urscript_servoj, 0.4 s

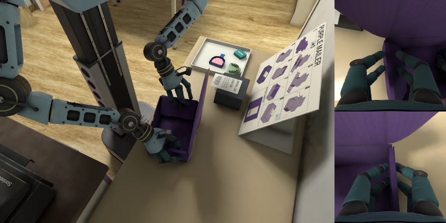R joints 13 43 -61 89 -6 -27 146, 469 -185 835, 66 23 -72, 37 -93 4, 2, tips 19 -6 130, 19 12 130, -19 12 131, -19 -6 129. L joints 46 16 -109 97 5 -78 -143, 373 6 873, 58 1 -81, 28 -94 19, 22, tips 19 19 131, 19 -19 131, -19 -19 131, -19 22 132. Torso joints 878. Base. Camera 647 -416 1535, -37 42 -83, 79 61 -5
servoj([0.2313, 0.7516, -1.0612, 1.5569, -0.1121, -0.4764, 2.5472]) # right
rq_move(250) # right
set_thumb([0.019, -0.006, 0.130]) # right
set_index([0.019, 0.012, 0.130]) # right
set_middle([-0.019, 0.012, 0.131]) # right
set_ring([-0.019, -0.006, 0.129]) # right
servoj([0.8084, 0.2777, -1.8968, 1.6843, 0.0953, -1.3680, -2.4969]) # left
rq_move(206) # left
set_thumb([0.019, 0.019, 0.131]) # left
set_index([0.019, -0.019, 0.131]) # left
set_middle([-0.019, -0.019, 0.131]) # left
set_ring([-0.019, 0.022, 0.132]) # left
set_torso([0.878])
set_base([0.000, 0.000, 0.0000])

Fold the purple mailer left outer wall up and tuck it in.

servoj([0.2517, 0.7645, -1.0775, 1.5338, -0.0474, -0.4231, 2.5400]) # right
rq_move(255) # right
set_thumb([0.019, 0.017, 0.116]) # right
set_index([0.019, -0.026, 0.101]) # right
set_middle([-0.019, -0.028, 0.101]) # right
set_ring([-0.019, 0.029, 0.102]) # right
servoj([0.7204, 0.0235, -1.9440, 1.3111, 0.0656, -1.5716, -2.4753]) # left
rq_move(205) # left
set_thumb([0.019, 0.019, 0.132]) # left
set_ring([-0.019, 0.015, 0.131]) # left
set_base([0.000, 0.000, 0.0001])
